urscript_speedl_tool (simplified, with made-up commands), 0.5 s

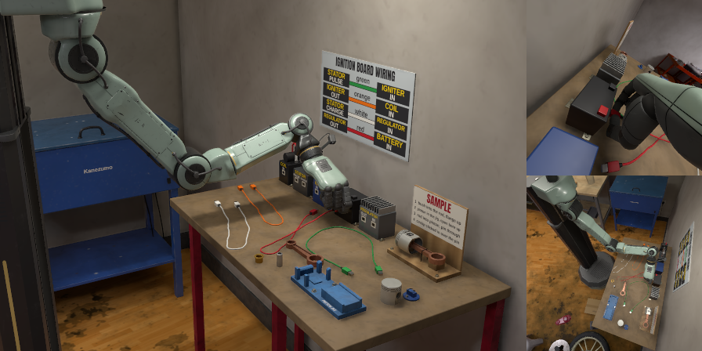R 206 707 1614, 15 99 0, 45 -7 -89, 0, tips 21 42 128, 25 68 130, 8 54 76, -13 51 67. Base. Camera 734, 0 35 94, 100 0 0

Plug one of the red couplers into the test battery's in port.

speedl(in_tool([-0.025, 0.001, -0.003, 0.00, 0.00, 0.00]), a=5)
rq_move(255)
set_thumb([0.000, 0.000, 0.000])
set_index([0.000, 0.000, 0.000])
set_middle([0.000, 0.000, 0.000])
set_ring([0.000, 0.000, 0.000])
set_base([0.000, 0.000, 0.000])
